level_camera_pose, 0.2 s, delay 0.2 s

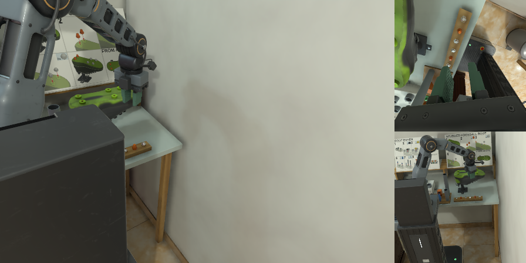R -163 443 790, 0 100 1, 93 0 -36, 28. Base. Camera 689, 8 57 82, 99 -14 0
R459611448500600501593500464028 B500500500

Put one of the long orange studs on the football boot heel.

R461636451500600501593500463028
